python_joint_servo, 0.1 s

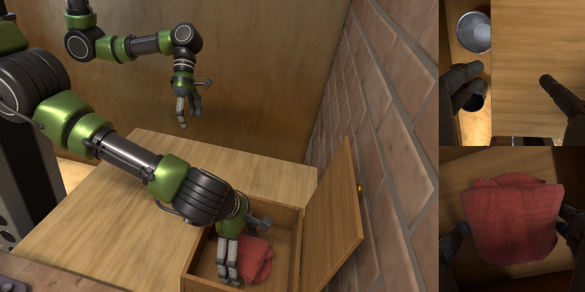R joints 5 34 42 48 -64 71, 724 -204 832, 31 0 -95, -17 -98 -5, 110, tips 0 -64 145, 12 63 147, -12 64 146. L joints 3 -5 111 41 -98 90, 463 166 912, 17 0 -98, -3 -100 0, 69, tips 0 44 146, 12 -42 147, -12 -42 147. Torso joints 709. Base. Camera 744 -613 1387, -18 80 -57, 96 27 7
right.servo_j([0.094, 0.593, 0.735, 0.831, -1.114, 1.235])
right.gripper.move(0.110)
right.move_thumb(0.000, -0.064, 0.145)
right.move_index(0.012, 0.063, 0.147)
right.move_middle(-0.012, 0.064, 0.146)
left.servo_j([0.047, -0.086, 1.940, 0.713, -1.704, 1.579])
left.gripper.move(0.069)
left.move_thumb(0.000, 0.044, 0.146)
left.move_index(0.012, -0.042, 0.147)
left.move_middle(-0.012, -0.042, 0.147)
torso.move(0.709)
base.move(0.000, 0.000, 0.000)

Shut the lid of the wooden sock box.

right.servo_j([0.094, 0.592, 0.739, 0.830, -1.116, 1.238])
right.move_thumb(0.000, -0.063, 0.146)
right.move_middle(-0.012, 0.063, 0.147)
left.gripper.move(0.070)
left.move_index(0.012, -0.043, 0.147)
left.move_middle(-0.012, -0.043, 0.147)
